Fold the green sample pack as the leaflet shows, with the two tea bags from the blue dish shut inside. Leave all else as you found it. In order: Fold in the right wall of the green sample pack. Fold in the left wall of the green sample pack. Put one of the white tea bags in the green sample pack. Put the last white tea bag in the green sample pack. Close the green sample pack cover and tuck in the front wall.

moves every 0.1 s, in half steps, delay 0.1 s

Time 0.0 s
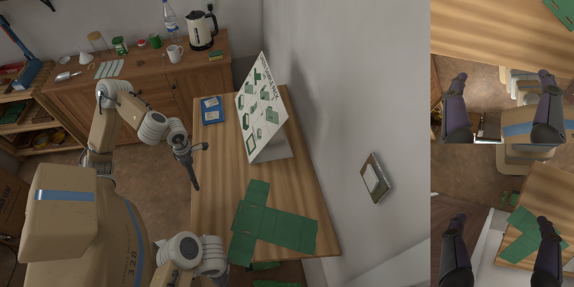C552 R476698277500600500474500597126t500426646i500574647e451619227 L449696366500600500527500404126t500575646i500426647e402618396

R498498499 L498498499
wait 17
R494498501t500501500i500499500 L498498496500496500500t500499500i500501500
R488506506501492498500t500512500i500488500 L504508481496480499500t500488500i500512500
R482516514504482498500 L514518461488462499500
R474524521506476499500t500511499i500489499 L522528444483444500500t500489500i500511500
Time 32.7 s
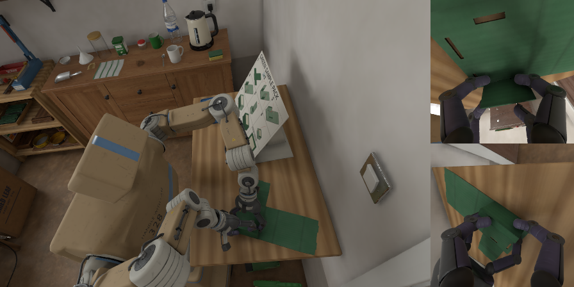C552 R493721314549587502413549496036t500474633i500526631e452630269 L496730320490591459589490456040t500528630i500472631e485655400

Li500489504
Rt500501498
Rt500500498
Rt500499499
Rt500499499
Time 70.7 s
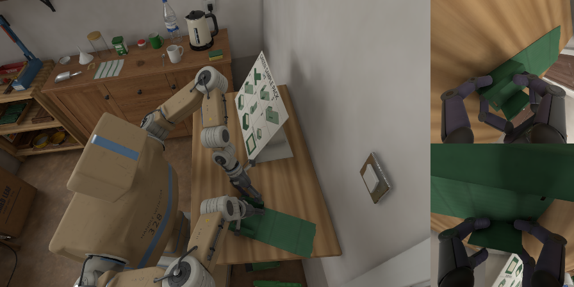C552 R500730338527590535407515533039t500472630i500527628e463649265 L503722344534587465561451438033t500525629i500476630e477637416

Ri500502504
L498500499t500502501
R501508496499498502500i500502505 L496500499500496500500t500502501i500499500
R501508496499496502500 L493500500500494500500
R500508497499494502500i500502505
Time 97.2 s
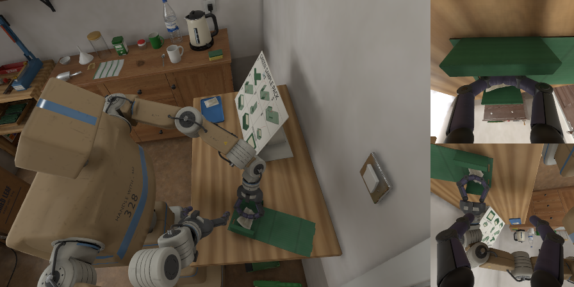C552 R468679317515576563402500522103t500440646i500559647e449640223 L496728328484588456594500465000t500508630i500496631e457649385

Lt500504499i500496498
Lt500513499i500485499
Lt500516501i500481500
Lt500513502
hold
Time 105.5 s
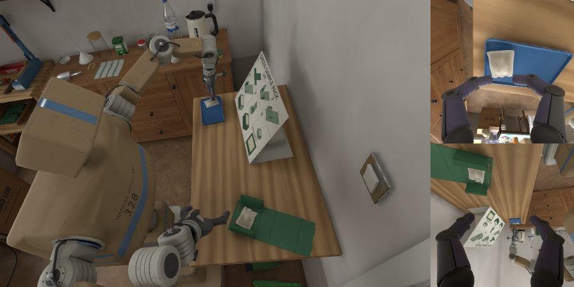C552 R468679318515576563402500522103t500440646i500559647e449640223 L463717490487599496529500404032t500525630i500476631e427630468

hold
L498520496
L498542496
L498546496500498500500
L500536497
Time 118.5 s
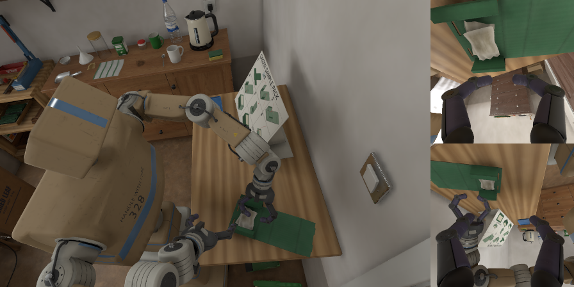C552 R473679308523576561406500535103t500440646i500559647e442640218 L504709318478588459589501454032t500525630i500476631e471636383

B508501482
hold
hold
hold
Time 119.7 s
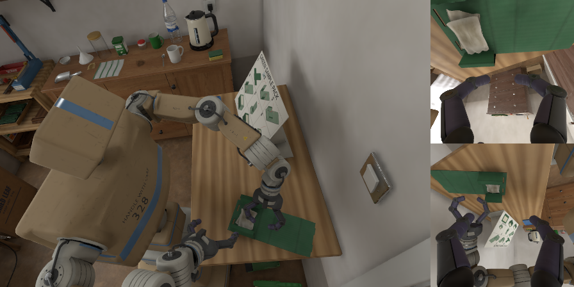C552 R474679304526576560408500539103t500440646i500559647e438640215 L508708314477588457591504459047t500531632i500468636e478636379

R499508502501500498500 L520490517502472511500
R500508500502500497500 L518492519503472510500
R502512501 L520494520501472508500t500502501
R503516502502498497500 L520496520501472508500t500500499
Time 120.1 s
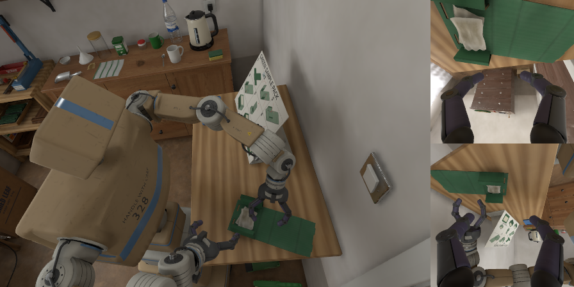C552 R475682304527575561408501539103t500440646i500559647e437642214 L514706317479586454597512480065t500540642i500459643e479637380

R504516501502498494500 L520496520503472510500
R504518501502500494500 L520496520503472510500t500499500
R504520501504500495500 L518498519502472511500t500501501
R504524501504500495500 L519500522502468511500
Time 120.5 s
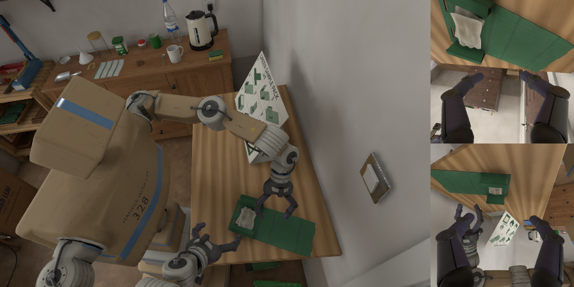C552 R476686304529573563408504538103t500440646i500559647e436646213 L519706321483586452598520500065t500540642i500459643e479638381

R506528499505500494500 L519502522502466511500
R506528499505498494500 L519502522502466511500
R507530500505498494500 L519504522503464512500
R510532500506500492500 L519506522503464512500
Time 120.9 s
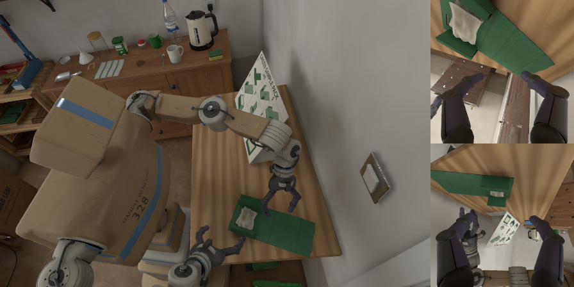C552 R478693303531569565408506537103t500440646i500559647e433653211 L525707325488585449592528525066t500541642i500459643e480640381

R511546498510500487500 L518508519502470511500
R515562496512498484500 L518508519500474510500
R519576494512498484500 L518510516501480506500
R523580500511498486500 L518514513500486503500
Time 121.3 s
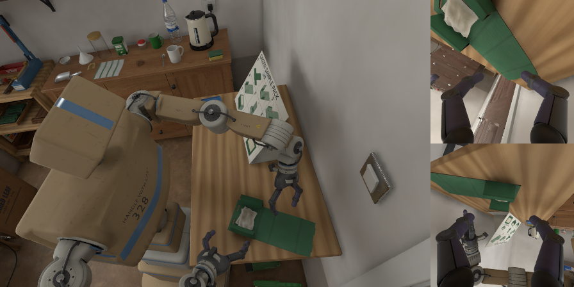C552 R482704302536561570408512537103t500440646i500559647e427663208 L530709328492585448582535545066t500542642i500459643e480643381

R521568518506500489500 L516526505
R515550534 L516534499500498500500
R507526528 L507524500
hold
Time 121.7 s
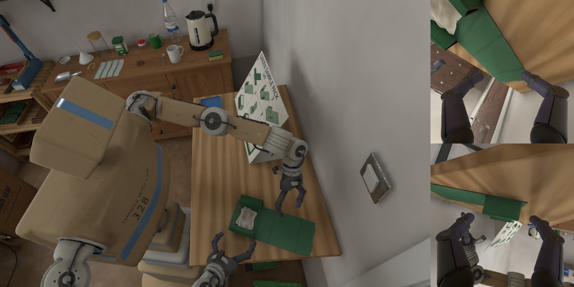C552 R486717306539557573408516537103t500440646i500559647e424674211 L535715328493585448580536549066t500542642i500459643e480647380

hold
hold
hold
L495498504
hold
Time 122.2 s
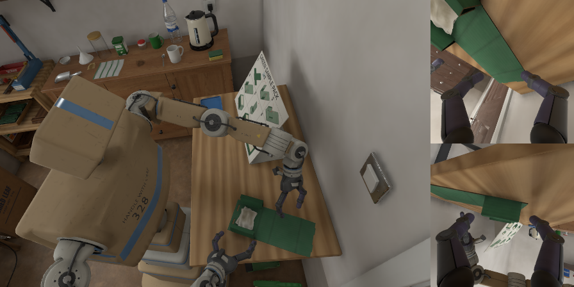C552 R486718307539557572409516537103t500440646i500559647e424675212 L535716328493585448580536549066t500542642i500459643e479649380

hold
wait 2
R500496503 L492496504
R501496506
L493494502
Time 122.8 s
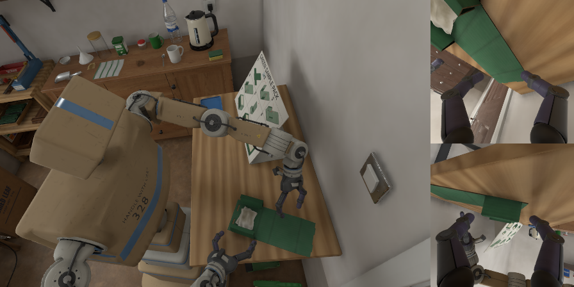C552 R486718307539557572409516537103t500440646i500559647e425675212 L535716328493585448580536549066t500541642i500459643e479649380

hold
hold
hold
R506510515
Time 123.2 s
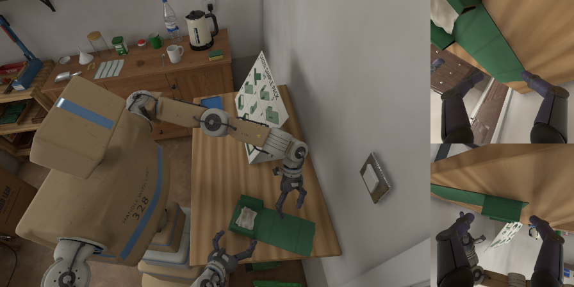C552 R486718307539557572409516537103t500440646i500559647e425675212 L535715328493585448580536549066t500542642i500459643e479648380

R513520530 L494498505
R513520532
R511516526501500498500
R507510518
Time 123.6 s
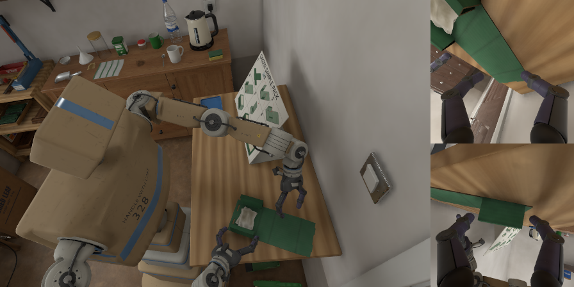C552 R489722312539556573409516537103t500440646i500559647e428678216 L535716328493585448580536549066t500542642i500459643e479648380

R503506512500500500500
R501502508e511496506
hold
hold
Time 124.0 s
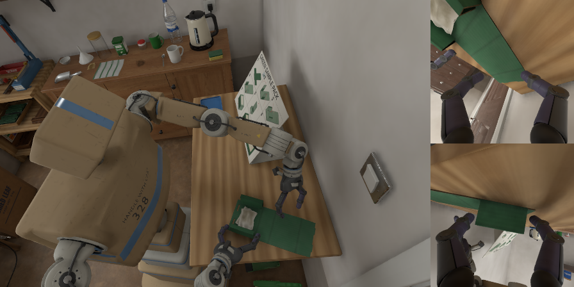C552 R490723314539556573408516537103t500440646i500559647e430680218 L535716328493585448580536549066t500542642i500459643e479648380

hold
Rt500507500i500496500
hold
Ri500496500
Ri500496500
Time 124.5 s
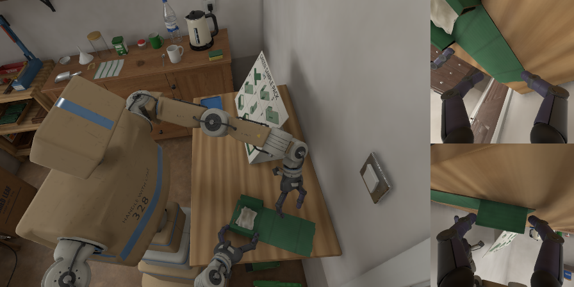C552 R490723314539556573409516537093t500446646i500556647e430679218 L535716328493585448580536549066t500542642i500459643e479648380

Ri500496500
Ri500495500
Rt500502500i500495500
Rt500503500i500495500
Rt500503500i500495500
Rt500499500i500499500
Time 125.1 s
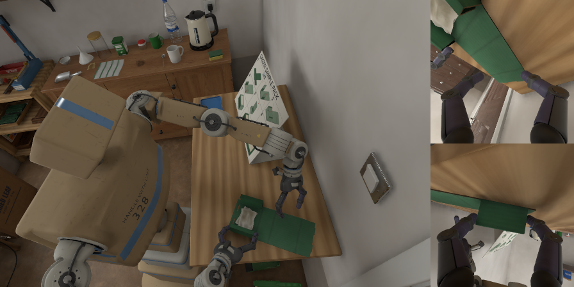C552 R490723314539556573409516537085t500448646i500550647e430679218 L535716328493585448580536549066t500542642i500459643e479648380

Rt500506500i500489500
Rt500515499i500477498
R499496502500500503500t500522498i500468495 Le501500506
R499490502506500515500
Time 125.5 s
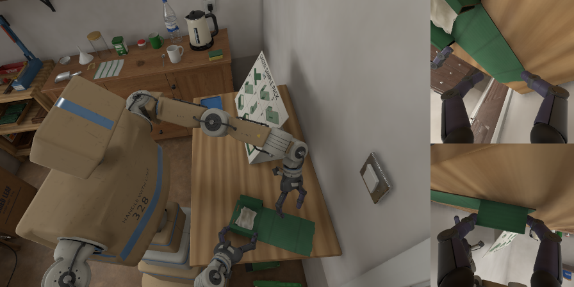C552 R490723314539556573409516537081t500450646i500547647e430679218 L535716328493585448580536549066t500542642i500459643e479648380

R499482502513500530500t500523498i500467494 L494496505e504496511
R499476502518500543500t500522498 Le503498510
R500474503522500554500 L494496505499500502500
R503478500522500557500
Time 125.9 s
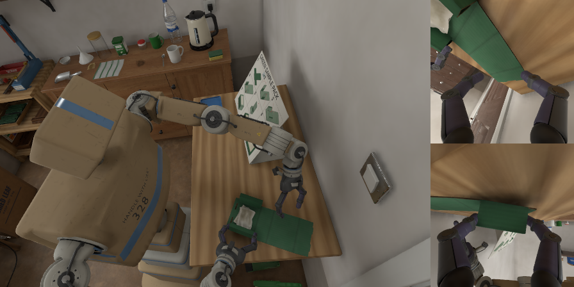C552 R490721314528556578408494538078t500451646i500546646e433677219 L535716328494585448580536549066t500542642i500459643e480647382

R504484498520498553500
R503486500522498551500
R504488501520500553500
R506492499523500560500
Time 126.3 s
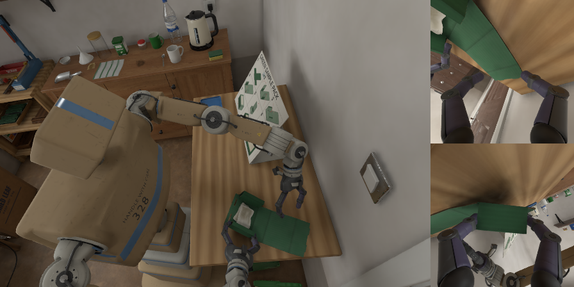C552 R490717314506550587418453533077t500452646i500546646e439674223 L535716328493585448579536549066t500542642i500459643e480647382

R507492498523500562500
R506494499522500554500 L494498505
R503494502516500539500
R498496503504500508500
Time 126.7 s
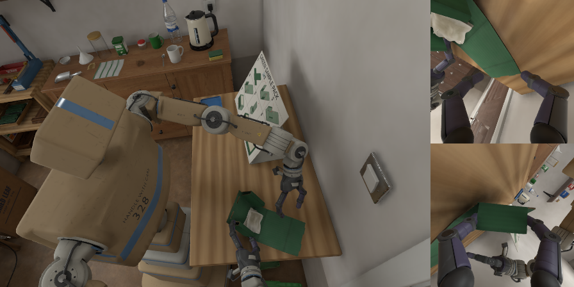C552 R492715313488533594446419522077t500452645i500546646e447673233 L535716328493585448579536549066t500542642i500459643e480647382

R492496504491500476500
R486500505480500453500
R486500505476500442500
R489500504476500442500
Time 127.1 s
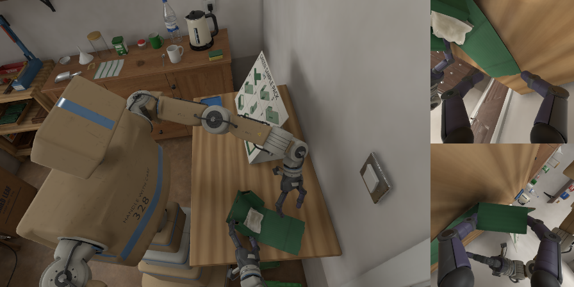C552 R491716314492539592437427525077t500452646i500546646e445674230 L535716328493585448579537548066t500542642i500459643e480647382

R492502504478500443500 L495500504
R492506504480500447500 L495506504
R492508504481500448500 L493512502
R494512505478500446500 L493518502
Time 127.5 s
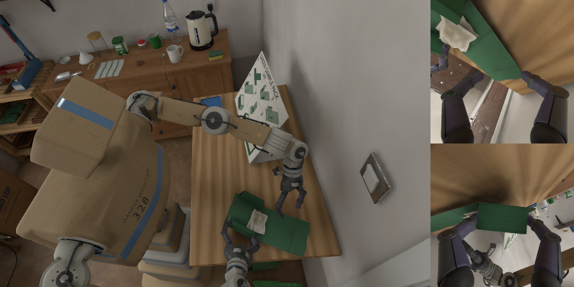C552 R490717314512553584413464535077t500452646i500546646e437675222 L535717328493585448579537548066t500542642i500459643e480648382

R495518504476502445500 L493524502
R496518502480502450500 L492524501
R497516500486500462500 L490516497
R499512502493500480500 L486508485e496508495
